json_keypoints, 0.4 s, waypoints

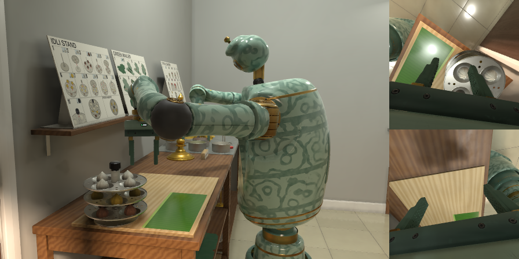R 384 -331 194, 0 17 -98, -100 -7 -1, 110. L 417 280 219, -4 13 -99, 93 37 1, 58. Base. Camera 73 1203 448, 20 -97 -14, -98 -20 1
{"right": {"points": [383.9, -351.8, 311.8, 448.3, -326.2, 194.3, 319.0, -335.9, 192.9]}, "left": {"points": [421.8, 263.9, 337.5, 452.9, 294.1, 219.0, 380.6, 265.2, 218.2]}, "base": [0.0, 0.0, 0.000]}

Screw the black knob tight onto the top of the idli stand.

{"right": {"points": [383.9, -351.6, 311.6, 448.4, -326.2, 194.1, 319.0, -335.8, 192.7]}, "left": {"points": [373.9, 278.7, 328.2, 394.2, 321.3, 210.7, 326.8, 276.5, 210.7]}, "base": [-0.1, 0.0, 0.000]}
